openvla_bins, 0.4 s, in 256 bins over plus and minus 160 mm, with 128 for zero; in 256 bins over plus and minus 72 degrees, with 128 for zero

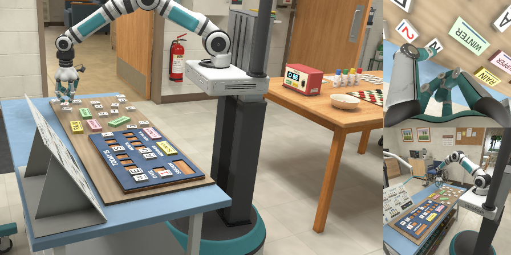R -564 -134 1820, -7 93 37, 6 38 -92, 51, tips 0 -47 146, -20 7 93, 16 22 146, -15 22 147, 13 4 122. Base. Camera 684, 7 -93 -37

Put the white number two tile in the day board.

128 128 129 128 128 128 82 128 128 128 128 128 128 128 128 128 128 128 128 128 128 128 138 62 128
